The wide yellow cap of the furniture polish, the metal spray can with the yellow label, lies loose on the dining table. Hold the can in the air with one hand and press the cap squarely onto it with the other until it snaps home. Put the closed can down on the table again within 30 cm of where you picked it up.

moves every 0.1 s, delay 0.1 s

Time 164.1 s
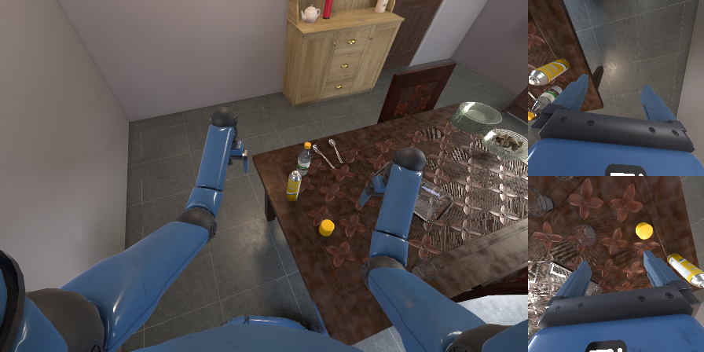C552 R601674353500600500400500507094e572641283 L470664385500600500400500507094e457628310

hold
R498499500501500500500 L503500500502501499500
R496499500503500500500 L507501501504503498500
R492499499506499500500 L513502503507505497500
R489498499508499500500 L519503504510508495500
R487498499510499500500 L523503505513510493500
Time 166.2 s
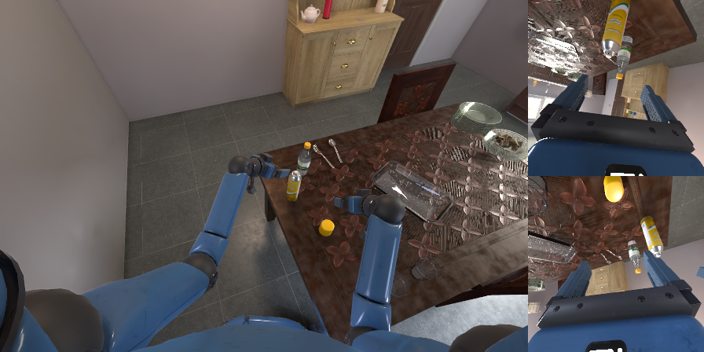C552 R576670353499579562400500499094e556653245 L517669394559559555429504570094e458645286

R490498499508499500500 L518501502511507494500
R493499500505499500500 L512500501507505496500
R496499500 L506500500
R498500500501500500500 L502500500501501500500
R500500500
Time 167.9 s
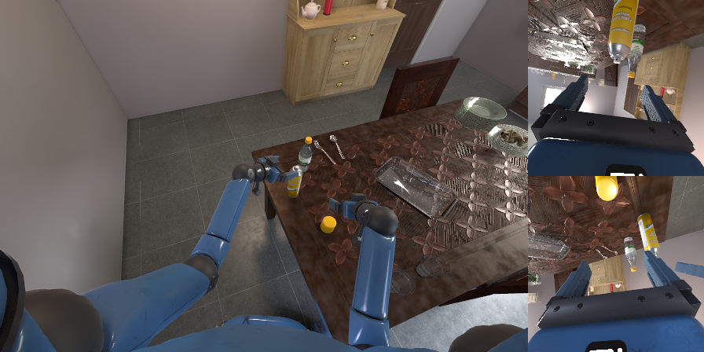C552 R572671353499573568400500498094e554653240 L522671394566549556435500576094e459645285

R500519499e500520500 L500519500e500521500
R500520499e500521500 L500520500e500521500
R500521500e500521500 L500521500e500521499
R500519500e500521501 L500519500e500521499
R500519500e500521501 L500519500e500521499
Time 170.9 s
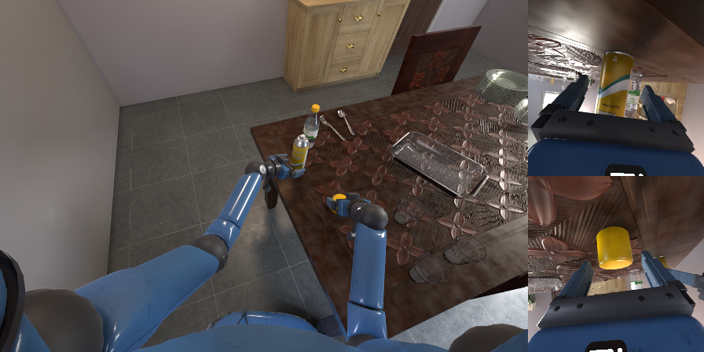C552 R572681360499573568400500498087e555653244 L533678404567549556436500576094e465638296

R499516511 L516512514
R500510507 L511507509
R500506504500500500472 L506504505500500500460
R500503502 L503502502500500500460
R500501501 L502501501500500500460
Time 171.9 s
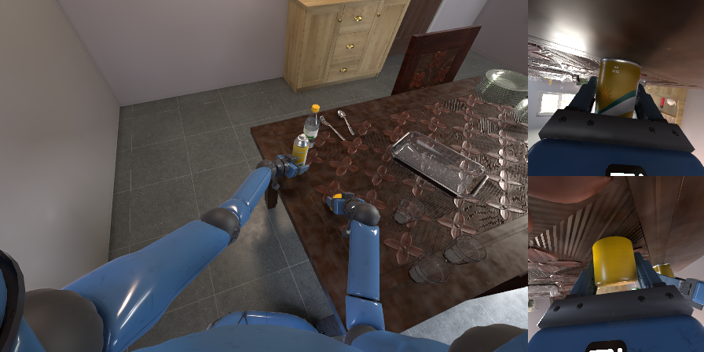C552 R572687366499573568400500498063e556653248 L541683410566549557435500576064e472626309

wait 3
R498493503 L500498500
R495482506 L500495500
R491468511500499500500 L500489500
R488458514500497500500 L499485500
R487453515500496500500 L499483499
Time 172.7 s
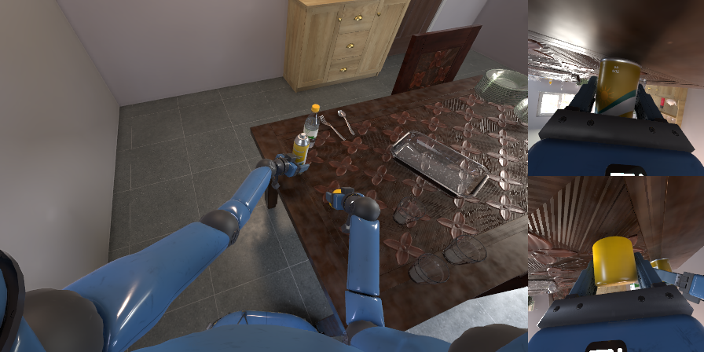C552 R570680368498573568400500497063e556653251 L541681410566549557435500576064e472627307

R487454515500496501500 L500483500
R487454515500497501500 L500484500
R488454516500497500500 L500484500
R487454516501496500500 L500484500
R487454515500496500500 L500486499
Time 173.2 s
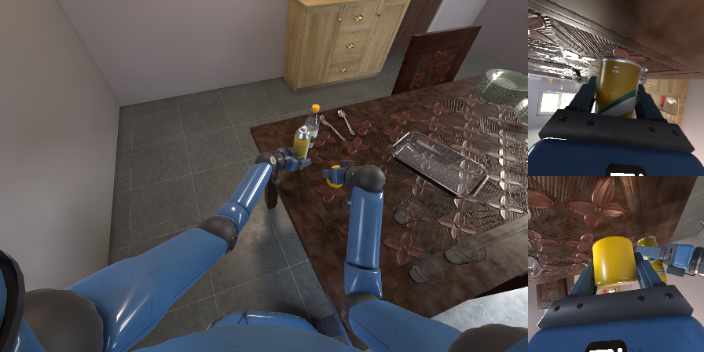C552 R563655377494573568400500491063e557649267 L540673410566549557435500576064e470630304

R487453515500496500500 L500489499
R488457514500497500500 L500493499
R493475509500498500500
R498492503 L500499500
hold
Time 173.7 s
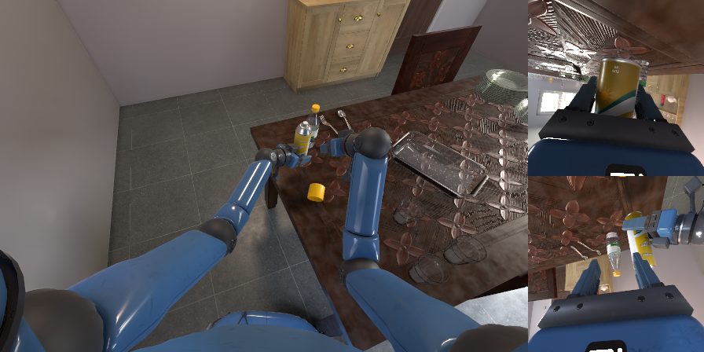C552 R557633384489573567401500484059e558642284 L541668410566549557435500576064e470631303

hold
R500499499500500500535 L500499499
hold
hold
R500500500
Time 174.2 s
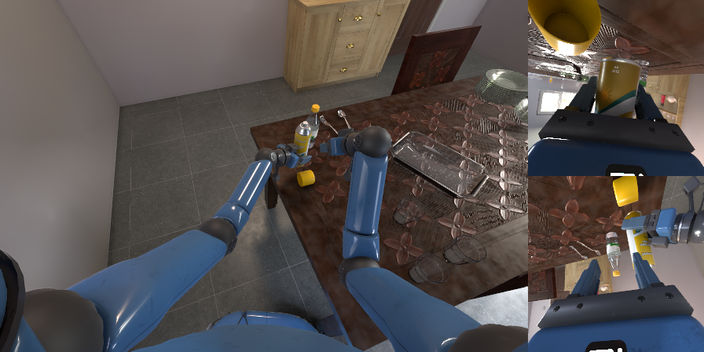C552 R557633384489573567401500484059e558642284 L541668410566549557435500576064e470631304

hold
hold
hold
hold
hold
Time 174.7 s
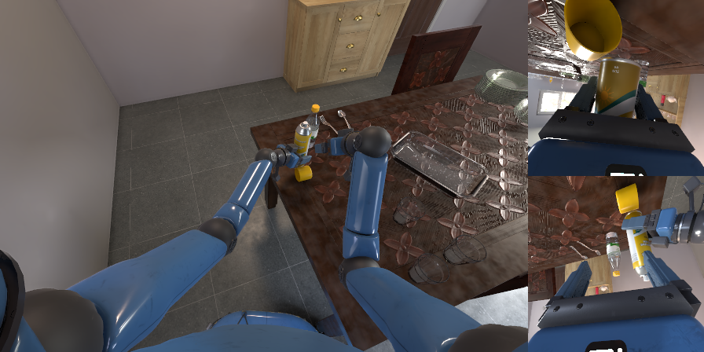C552 R557633384489573567401500484094e558642284 L541668410566549557435500576064e470631303

hold
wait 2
R500499499
hold
hold
R499502500498502501500 L496498501
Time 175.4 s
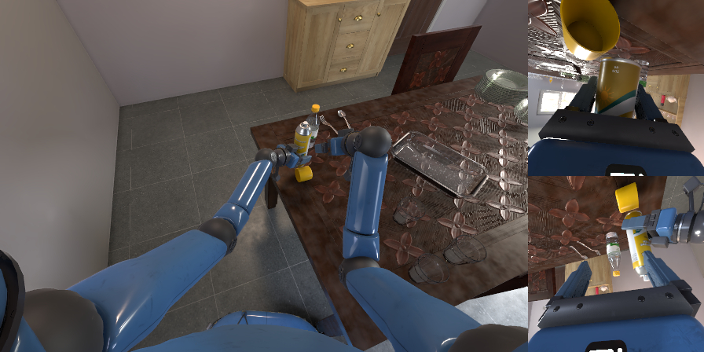C552 R557633384489573567401500484094e558642284 L541668410566549557435500576064e470631303

R498505501496505503500 L491498504
R497509502494509505500 L485497507
R496513503492512507500 L481497510
R496514503491513508500 L480496511
R496515503491514508500 L479496511
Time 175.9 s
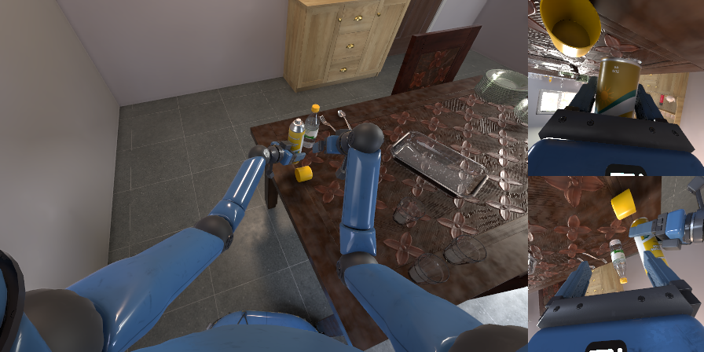C552 R556638385492579560400490500094e557641286 L534668414566549557435500576064e468630305

R496515503491514508500 L480496510
R496514503491513508500 L479496510
R496514503491513508500 L480496510
R496514503490513507500 L481497509
R496513503490513507500 L486498507
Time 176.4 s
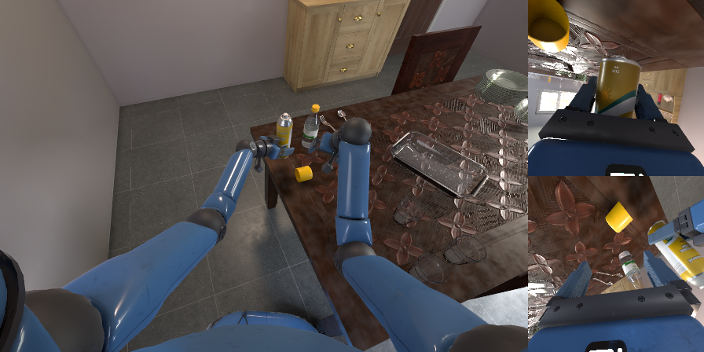C552 R554646387493588547407478528094e556638291 L523666419566549557435500576064e463628309

R495513503491513508500 L492498504
R495514502491513508500 L497498502
R495514502491513508500
R495513503491513508500
R495513503491513508500
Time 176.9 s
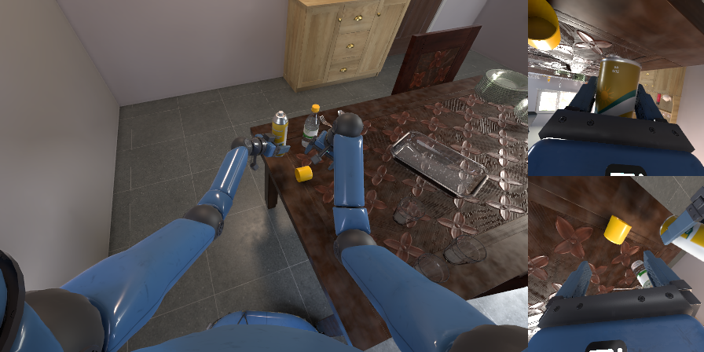C552 R551654389490594533421472555094e555633297 L520666421566549557435500576064e462626311

R495513503491513508500
R495513503491514508500
R495513503491514508500
R495513503491513508500
R495512503491513508500
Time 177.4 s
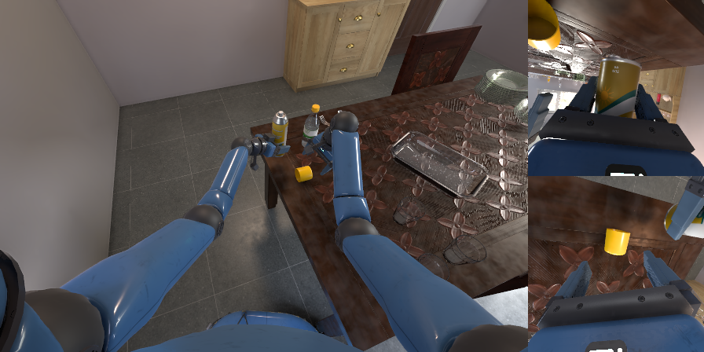C552 R548662391482596519443474578094e556629302 L520666421566549557435500576064e462626311

R495512503491513507500
R494512504491513507500
R494511503492512507500
R496508502494508506500
R498505501497505503500
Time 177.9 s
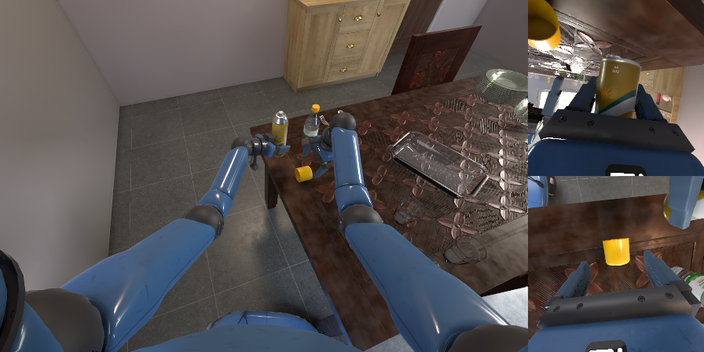C552 R545669393472596509466482592094e557623308 L520666421566549557435500576064e462626311

R499502500499503501500
hold
hold
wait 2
R500506500500500500483
R499514501
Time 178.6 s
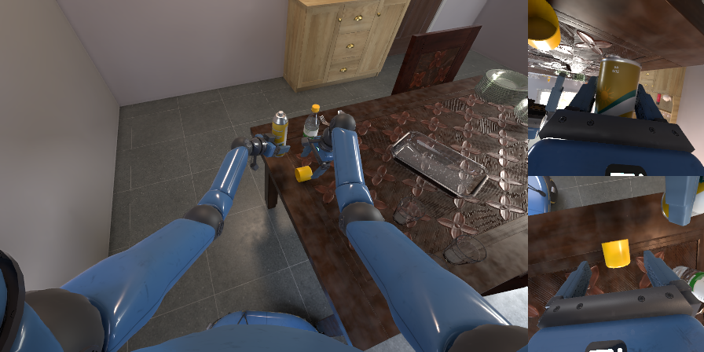C552 R545670393470595508470483594094e558621309 L520666421566549557435500576064e462626311

R497523503500501500500
R496530504
R496528504501501500500
R497522503
R498515501
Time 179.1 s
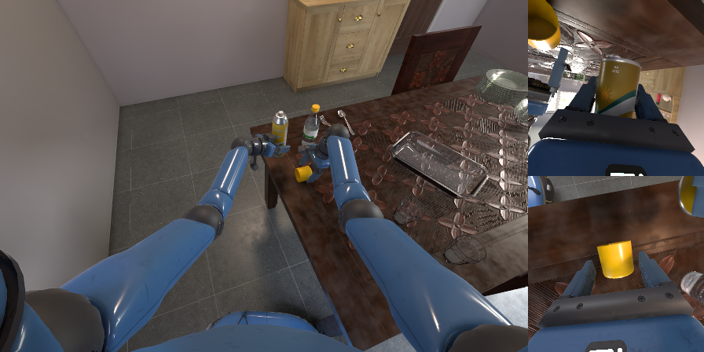C552 R543683395470595508471483594077e557620310 L520666421566549557435500576064e462626311

R499509500500500500481
R500504500
R500501501
R500501500
hold
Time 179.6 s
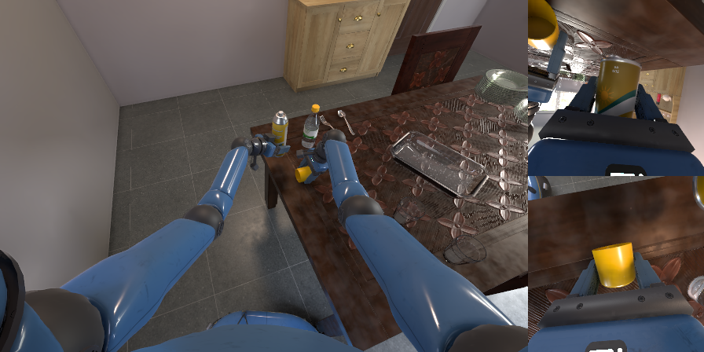C552 R543687396470595509471482594060e557618312 L520666421566549557435500576064e462627311

hold
R500496498
R501491497501500499500
R502483497505497496500
R503476496510493493500
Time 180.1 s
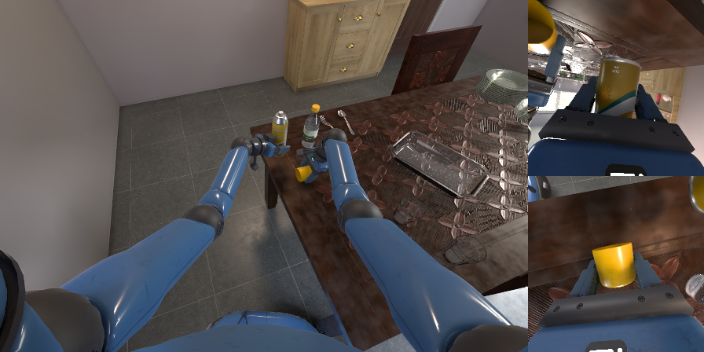C552 R543685395472595510470481594060e557620310 L520666421566549557435500576064e462626311

R504473494512491491500
R504473494513491490500
R504474496513491489500
R504474497512490489500
R503473497512490490500
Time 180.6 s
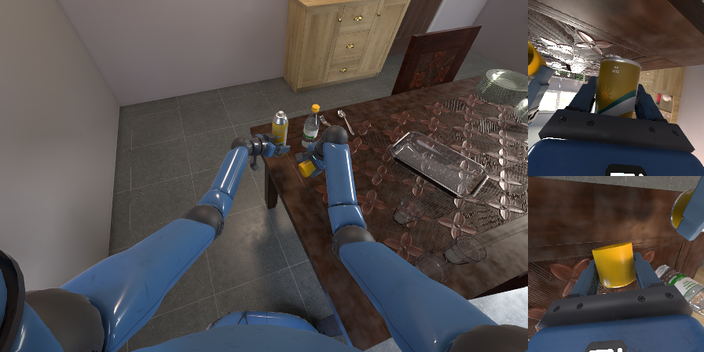C552 R545671393486595529451468581060e554632299 L520666421566549557435500576064e462626311

R503473497513491490500
R502473498513491490500
R502472499513491490500
R502471499513491490500 L502499498
R501472499513491490500 L506500496
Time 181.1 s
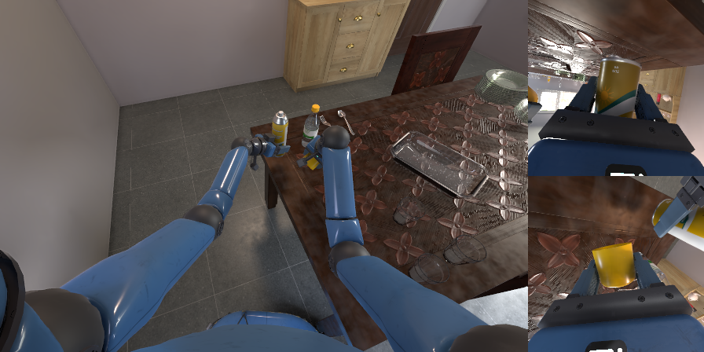C552 R547654392498586552429462560060e552639290 L520666421566549557435500576064e462627311

R500471501513491490500 L512500493
R499471501512491489500 L516500491
R499471501513491490500 L517500491
R499471501513491490500 L516501491
R498471502513491490500 L517501490
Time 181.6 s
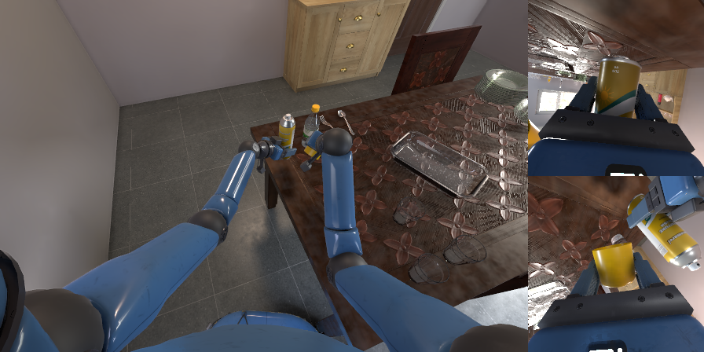C552 R547640392502572569415465539060e551641286 L527666417566549557435500576064e464628308

R498470502513491490500 L517501490
R498470501513491490500 L517501491
R498470502513491490500 L517501491
R497471504513491490500 L517501490
R496471505513491490500 L515501491
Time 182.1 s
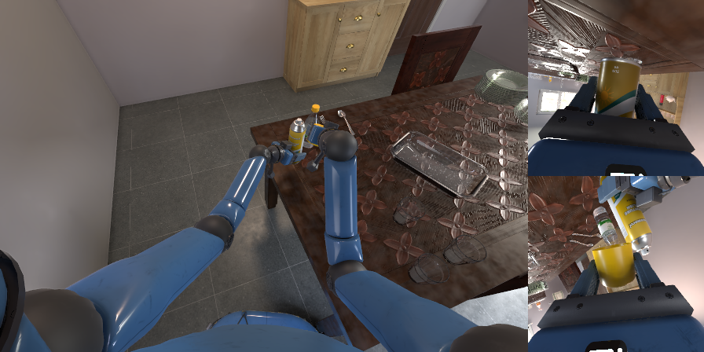C552 R545624394501553585404476516060e550643282 L537668412566549557435500576064e468630305

R493472508513491490500 L511500493
R491475512513490490500 L506499496
R488482517513490490500 L503499498
R488489521513492490500
R487497523509494493500 L500499500
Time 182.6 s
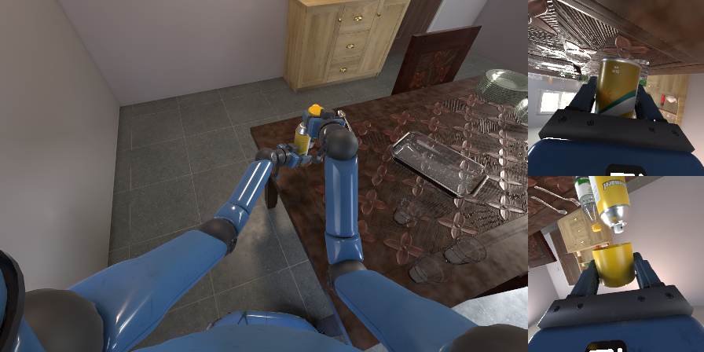C552 R541611401493532595400494495060e550643283 L541668410566549557435500576064e470631303

R488503521505497497500
R491512515502499499500
R494520508
R497520503
R500517500
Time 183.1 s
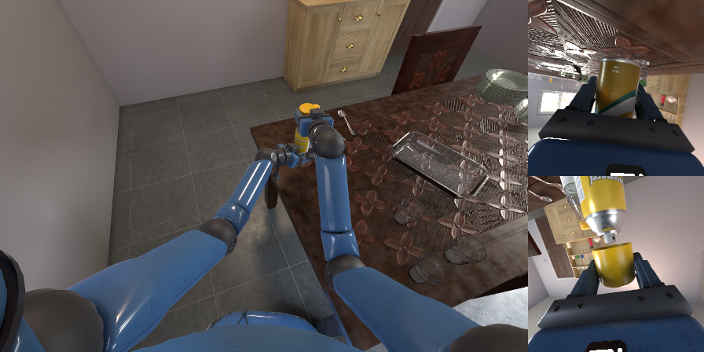C552 R536617409491526596400500490060e549642284 L541668410566549557435500576064e470631303

R500512499
R500506499
R500502499
hold
hold
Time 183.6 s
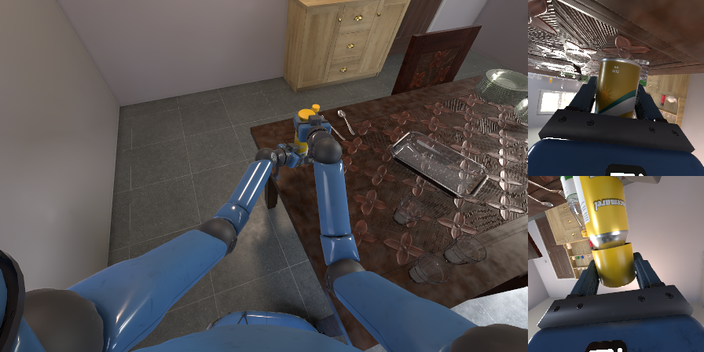C552 R536622409491526596400500490061e549643282 L541668410566549557435500576064e470631303

R500503500500500500491
R501507500
R501509499
R500508499
R500507499 L500497499
R500506499 L500495500
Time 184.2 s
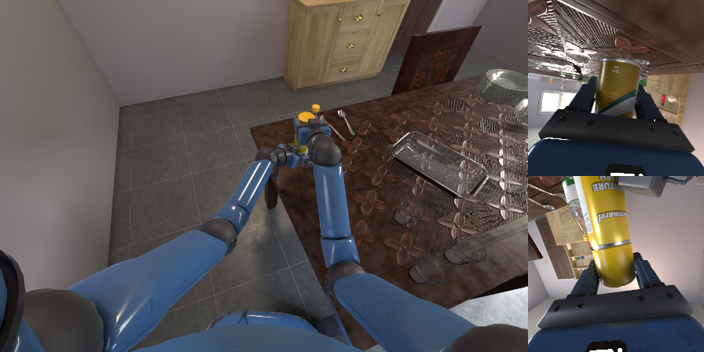C552 R536625409491526596400500490060e550644281 L541668410566549557435500576064e470631303

R500508499 L500492501
R500511499 L500490501
R500515499 L500488501
R500518499 L500486501
R500520499 L500484501
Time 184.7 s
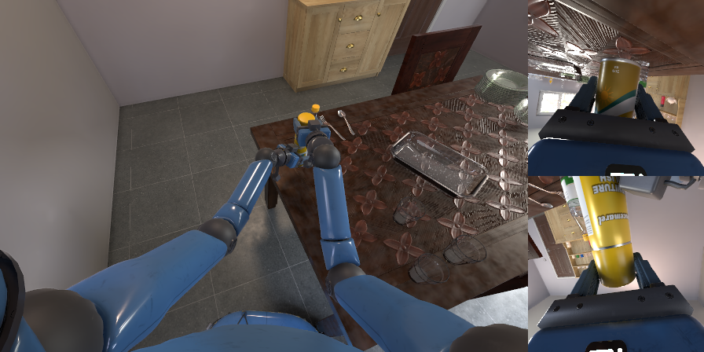C552 R536626409490523597400500490060e550644280 L541668409566550556435500576064e470631303

R500521500 L500483501
R500521500
hold
hold
R500515500497500499509 L501485502
R500510500 L501488502
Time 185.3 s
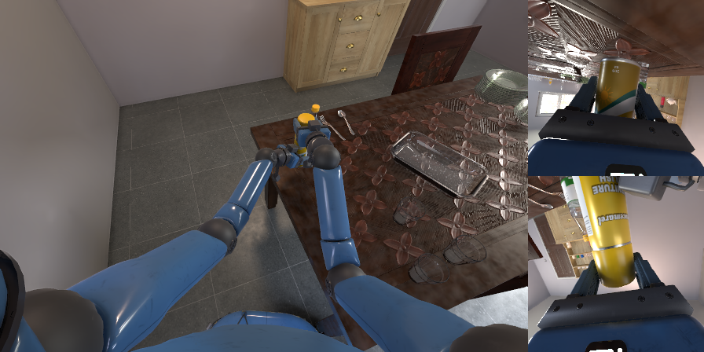C552 R536626409491523597400499490060e550644280 L541668409566550556435500576064e470631303

R500505499 L500492502
R500503499 L499497501
R500502499 L499500499
R500501499 L499501498
R500501499499500500500 L499502498
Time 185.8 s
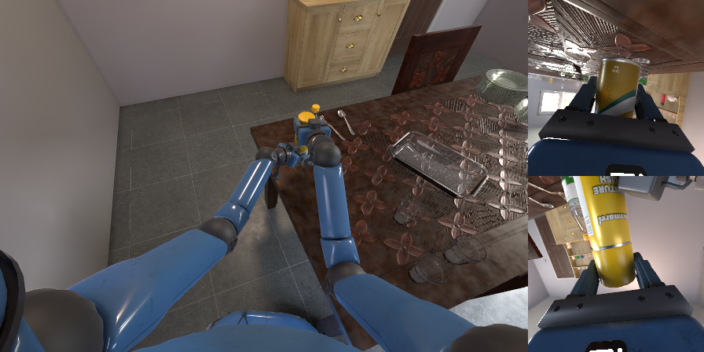C552 R536625409491525596400500490061e550644280 L541667410566548557435499576064e470630304

hold
hold
hold
R500505500499500500533 L499506499
R500512500 L499512499
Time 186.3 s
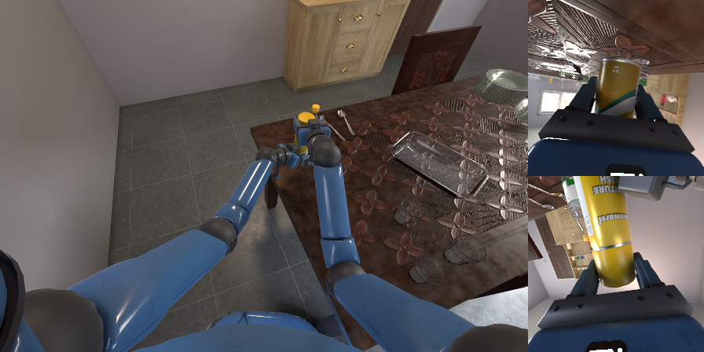C552 R536625409490526596400500490061e550644281 L541668410566549557435499576064e470630304

R500521500500500500500 L500520499
R501527499 L500526499
R501525499 L500525499
R500519500 L500519500
R500513500 L500512500
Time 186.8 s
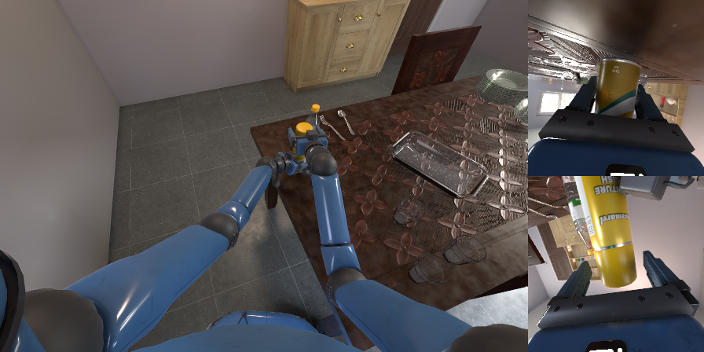C552 R537638410490526596400500490094e550646277 L541681410566548557435500576064e472627307

R500508499 L500508500500500500514
L500504499
L500502499
hold
hold
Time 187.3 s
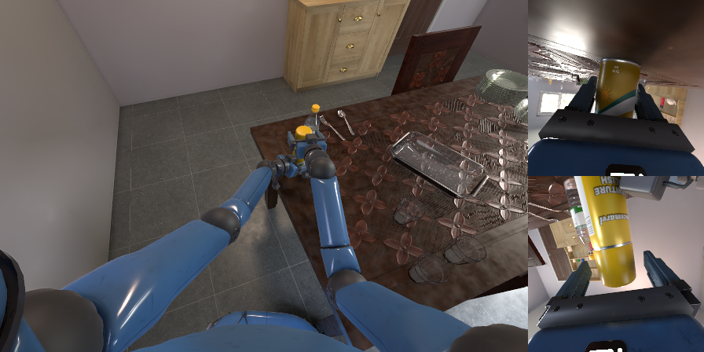C552 R537641410490526596400500490094e550646276 L541683410566549557435500576072e473625309

hold
hold
hold
R500493495 L496496496500501500516
R501485489 L491493492
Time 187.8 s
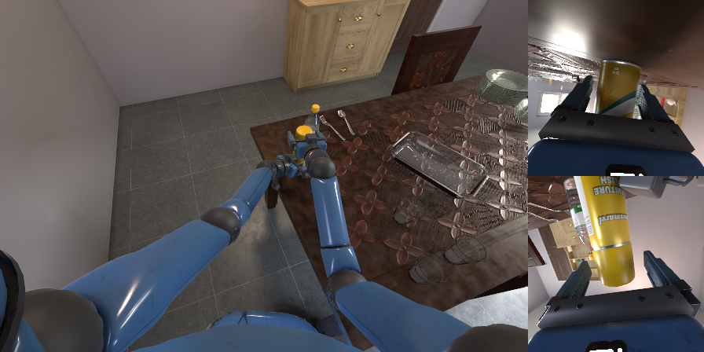C552 R537639409490526596400500490094e550646276 L540683409567549556436500576078e472627307

R501474482 L484489487
R502465476 L479484482
R502462473 L477483480
R502462473 L478483480
R502463475 L479483481
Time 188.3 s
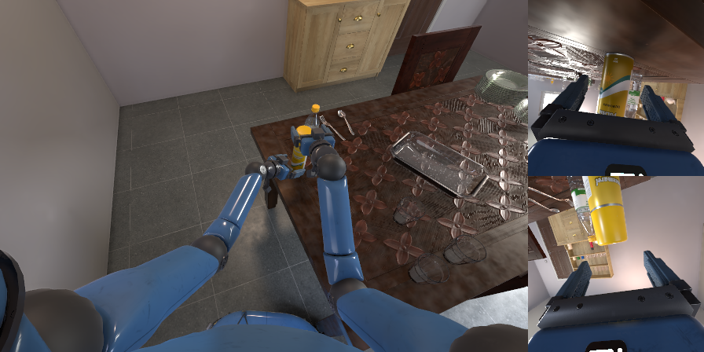C552 R538624398490526596401500490094e551648272 L531676402567549556436500576094e465638296

R503466477 L480485483
R502475483 L485489488
R501484490 L491493493
R500492496 L497496497
L500499499
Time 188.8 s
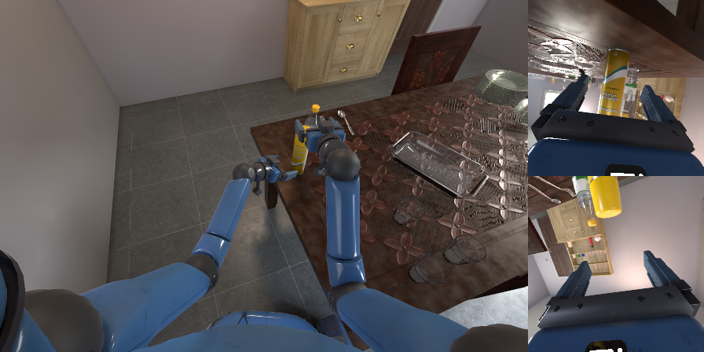C552 R539610388490526596400500490094e551648272 L523670395567549556436500576094e459645286

R500500500
hold
hold
hold
hold
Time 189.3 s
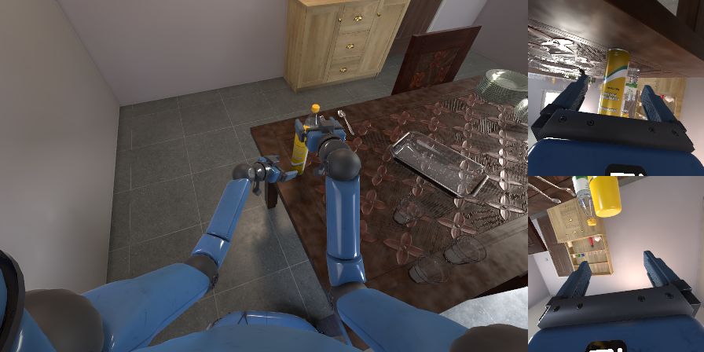C552 R538610388490526596400500490094e551648272 L523670395567549556436500577094e459645286

hold
hold
hold
hold
hold
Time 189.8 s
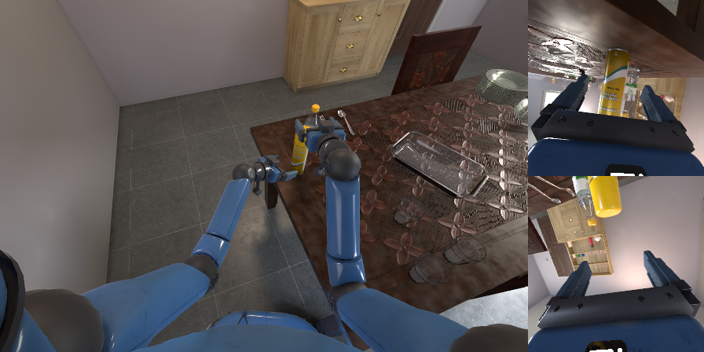C552 R538610388490526596400500490094e550648272 L523670395567549556436500577094e459645285

done
